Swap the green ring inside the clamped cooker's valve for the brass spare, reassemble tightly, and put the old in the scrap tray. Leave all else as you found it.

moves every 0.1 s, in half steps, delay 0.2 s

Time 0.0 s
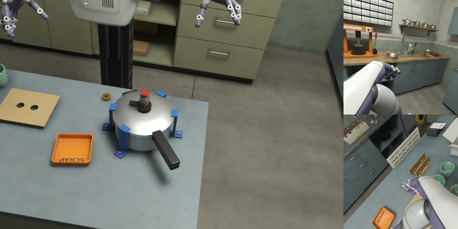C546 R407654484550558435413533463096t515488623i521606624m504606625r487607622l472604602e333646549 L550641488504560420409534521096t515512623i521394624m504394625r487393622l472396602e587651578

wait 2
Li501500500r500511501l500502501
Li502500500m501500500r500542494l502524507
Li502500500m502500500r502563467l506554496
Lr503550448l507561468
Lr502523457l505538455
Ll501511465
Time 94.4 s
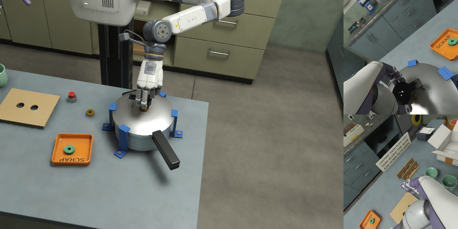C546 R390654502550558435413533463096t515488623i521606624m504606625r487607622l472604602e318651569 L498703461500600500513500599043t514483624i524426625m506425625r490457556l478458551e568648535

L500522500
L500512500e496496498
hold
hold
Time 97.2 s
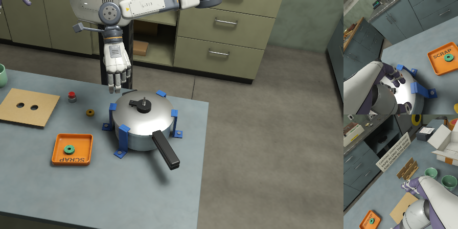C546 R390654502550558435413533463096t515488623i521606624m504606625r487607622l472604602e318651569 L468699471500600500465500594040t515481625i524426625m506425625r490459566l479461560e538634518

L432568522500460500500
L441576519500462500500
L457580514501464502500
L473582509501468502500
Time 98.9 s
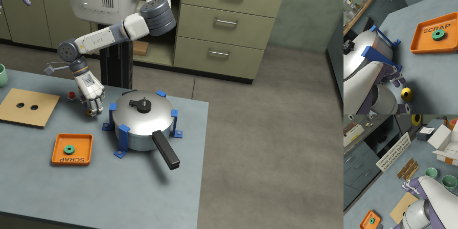C546 R390654502550558435413533463096t515488623i521606624m504606625r487607622l472604602e318651569 L450736477500600500429500570040t515481625i524426625m506425625r490459566l479461560e505652505

hold
hold
Lt500494500i500505500m500505500
hold
Li500505500m500505500
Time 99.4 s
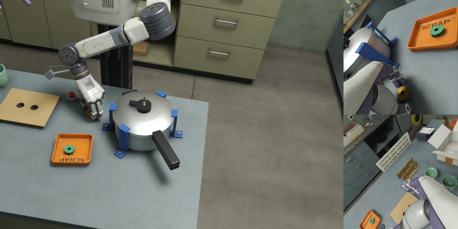C546 R390654502550558435413533463096t515488623i521606624m504606625r487607622l472604602e318651569 L450739477500600500429500570040t515481625i524426625m506425625r490459566l479461560e505655504

Lt500495500i500505500m500505500
Lt500495500i500505500m500505500
Lt500495500i500505500m500505500
Lt500499500i500501500m500501500
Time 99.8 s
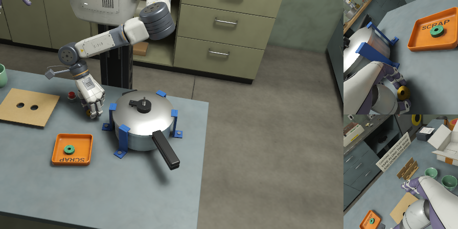C546 R390654502550558435413533463096t515488623i521606624m504606625r487607622l472604602e318651569 L450739477500600500429500570026t515474625i524433625m506432626r490459566l479461560e505655504

Lt501492498i499503499m500503499r500500499l500500499
Lt501485496i499506498m500506497r500500497l500500497
Lt502481494i499509497m500508496
Lt501483495r500500497l501499497
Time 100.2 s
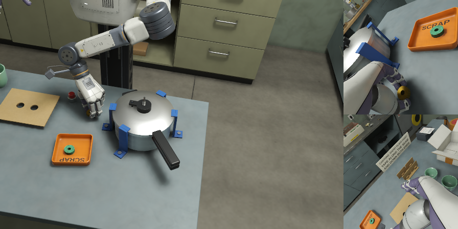C546 R390654502550558435413533463096t515488623i521606624m504606625r487607622l472604602e318651569 L450739477500600500429500570024t515472625i524434626m506434626r490459565l479461558e505655504

Lt501482494i498510497m500508497r500500497l501499498
Lt501483495l501499498
Lr499500497l500500498
hold
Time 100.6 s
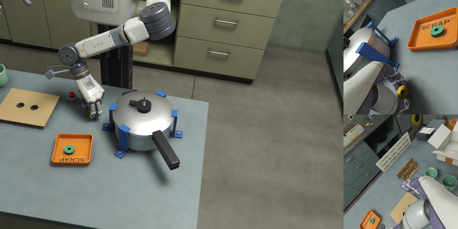C546 R390654502550558435413533463096t515488623i521606624m504606625r487607622l472604602e318651569 L450739477500600500429500570022t516471624i524434625m506434625r490459561l479460555e505655504

Lr500500497l500500498
L500486500
L500462500r500499498l500499498
L500440500
L500428500
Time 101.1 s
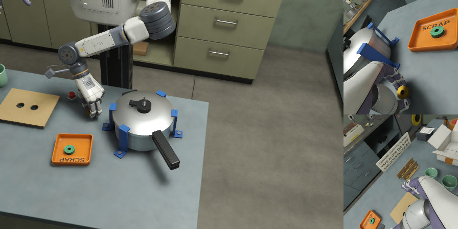C546 R390654501550558435413533463096t515488623i521606624m504606625r487607622l472604602e318651569 L450735477500600500429500570022t516472624i524434625m506435625r490459558l479459552e506653505

L504418500500494500500r500499499l500499499
L513408495500486500500e515450514
L529408490502478499500e521450515
L546406484502472499500t500483495r499499499e530448519
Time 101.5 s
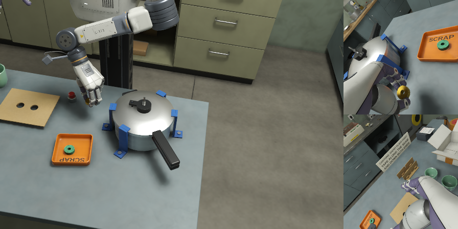C546 R390654502550558435413533463096t515488623i521606624m504606625r487607622l472604602e318651569 L451719477500600500426500567022t516472624i524434625m506435625r490458557l478458551e509645507

L567414479500470500500e537438527
L580422473500468500500e546444531
L589430470500468500500e547448532
L594442469500470500500e547456532
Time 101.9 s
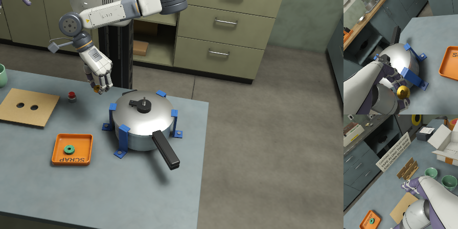C546 R390654502550558435413533463096t515488623i521606624m504606625r487607622l472604602e318651569 L463701473500600500413500550022t515471624i524434625m506434625r490458556l478458551e517633512

L597450467500470500500e547470528
L602462467502468499500e550490521
L599476466500470500500e546502514
L593496468499472498500e541510510
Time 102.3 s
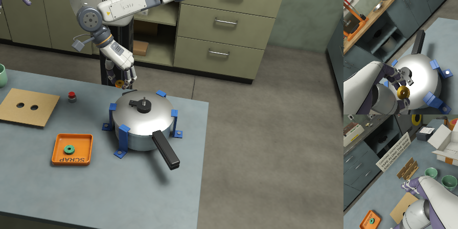C546 R390654502550558435413533463096t515488623i521606624m504606625r487607622l472604602e318651569 L483690466499600500404499530022t515471624i524434625m506434625r489458556l478458551e527627518

L570516477499478498500e527514502
L539534488499484498500
L516532495
L504520500
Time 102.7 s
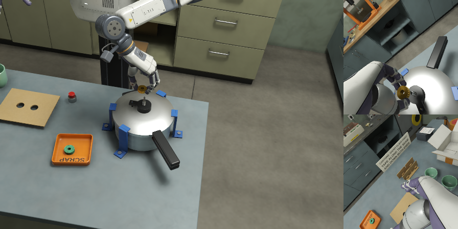C546 R390654502550558435413533463096t515488623i521606624m504606625r487607622l472604602e318651569 L498692461499600500401500513022t515471624i524434625m506434625r489458556l478458551e534629518

L500504500500500500500
hold
hold
L497512499
L497524499
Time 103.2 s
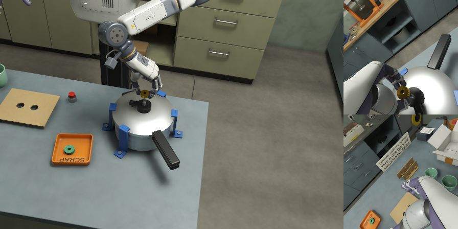C546 R390654502550558435413533463096t515488623i521606624m504606625r487607622l472604602e318651569 L499695461500600500401500512022t515471624i524434625m506434625r489458556l478458551e534631518

L497530499
L500526500
L500524500
L500522500
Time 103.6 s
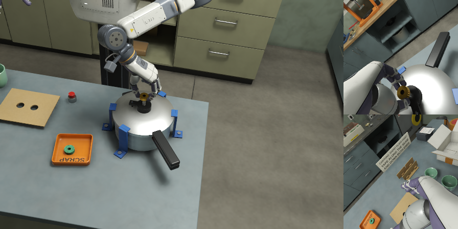C546 R390654502550558435413533463096t515488623i521606624m504606625r487607622l472604602e318651569 L498699461500600500401500512022t515471624i524434625m506434625r489458556l478458551e534633517

L500514500
hold
hold
L498500501500522500500
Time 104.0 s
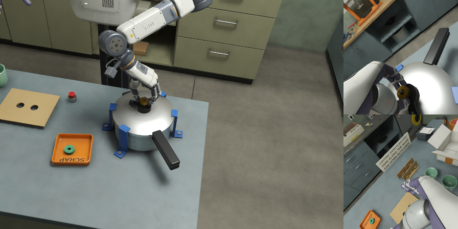C546 R390654502550558435413533463096t515488623i521606624m504606625r487607622l472604602e318651569 L499703461500600500401500512022t514471624i524434625m506434625r489458556l478458551e534634516

L498500501500550500500t502483495r500499500e529490517
L499500503500580500500
L499502503500602500500e578496544
L502502503500614500500
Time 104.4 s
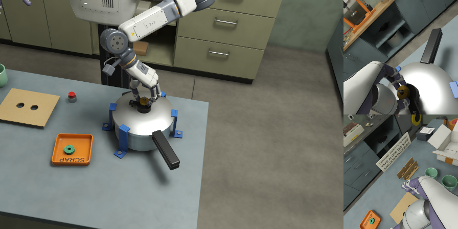C546 R390654501550558435413533463096t515488623i521606624m504606625r487607622l472604602e318651569 L499703461500600500406500534022t515471624i524434625m506434625r490457556l478458551e540633519

L502500503501618502500
L502502503501618502500
L502502503498616501500
L502500503498606501500
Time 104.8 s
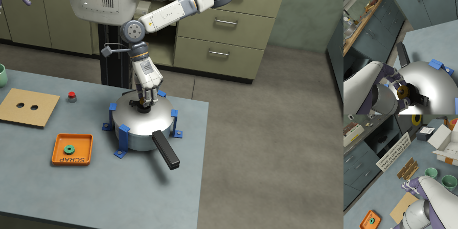C546 R390654502550558435413533463096t515488623i521606624m504606625r487607622l472604602e318651569 L499703461500600501460499592022t516471624i524434625m506434625r490457556l478458551e560638531

L504500502500598500500
L503502501501590502500
L503502501501586502500
L503500501501584502500
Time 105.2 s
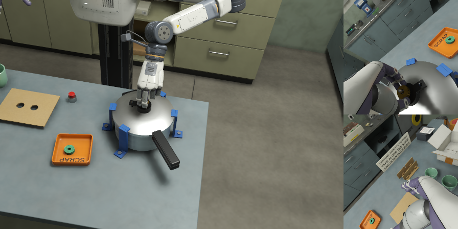C546 R390654501550558435413533463096t515488623i521606624m504606625r487607622l472604602e318651569 L499703461501600500533500594022t516471624i524433625m506434625r490457556l478458551e571647539

L503500501501584502500e501550486
L503500498501588502500e492568472
L504502500501594502500e477564458
L503502498500604500500
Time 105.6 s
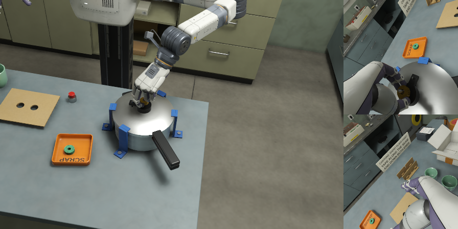C546 R390654501550558435413533463096t515488623i521606624m504606625r487607622l472604602e318651569 L499703461500600500581500559022t516471624i524433625m506434625r490457556l478458551e571657536

L503502498500608500500
L503500498503592501500t499485495i499512497m500509497
L502500499503560501500t499489497i499508498m500506498
L502500499502510499500t500497499i500502499m500502499
